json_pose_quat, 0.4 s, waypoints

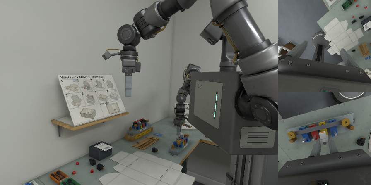R 25 -608 125, 0 1 -100, 64 77 0, 24. L 457 9 531, 0 0 -100, 0 -100 0, 110. Camera 467 640 605, -8 -99 -12, -100 8 3
{"right": {"position": [0.025, -0.608, 0.125], "rotation": [0.002, -0.340, -0.940, -0.002], "gripper": 0.024}, "left": {"position": [0.457, 0.009, 0.531], "rotation": [0.001, -1.000, 0.000, 0.000], "gripper": 0.110}}

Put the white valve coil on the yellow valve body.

{"right": {"position": [0.024, -0.606, 0.125], "rotation": [-0.002, -0.342, -0.940, 0.002], "gripper": 0.018}, "left": {"rotation": [0.000, -1.000, -0.001, 0.000]}}
